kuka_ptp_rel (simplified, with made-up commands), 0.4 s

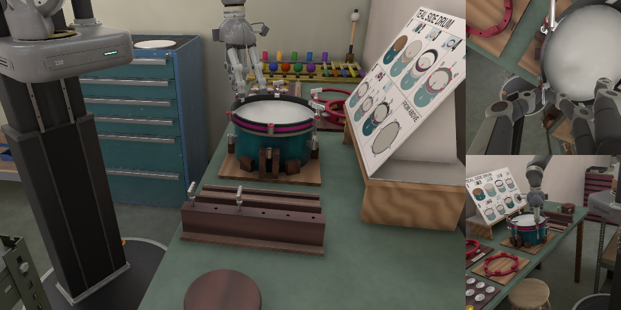R joints -61 28 -2 119 -19 38 83, 322 383 188, 9 -5 -99, 89 -44 10, 2, tips 0 -14 175, 30 103 174, 0 11 178, -30 95 176. Torso joints 891. Base. Camera 954 -342 468, -59 65 -47, 75 66 -2

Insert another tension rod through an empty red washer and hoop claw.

PTP_REL {A1 -0.53, A2 -0.03, A3 -0.38, A4 -0.18, A5 -0.12, A6 0.38, A7 0.82}
GRIP(0.0)
SET_thumb({thumb_x 0.0, thumb_y -11.1, thumb_z 4.6})
SET_index({index_x 0.0, index_y -4.6, index_z 3.4})
SET_middle({middle_x 0.0, middle_y 16.5, middle_z 7.7})
